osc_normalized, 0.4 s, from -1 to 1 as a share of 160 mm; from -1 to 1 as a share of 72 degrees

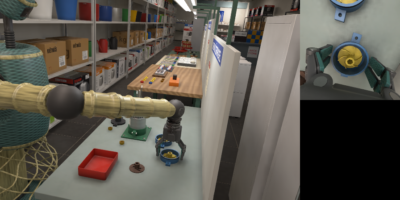R 858 100 763, 0 0 -100, 99 14 0, 99. Base. Camera 1057 -873 1359, -30 90 -32, 94 33 7

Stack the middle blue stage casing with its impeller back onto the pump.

[-0.001, 0.001, 0.025, 0.000, 0.000, 0.000, -0.33, 0.000, 0.000, 0.000]
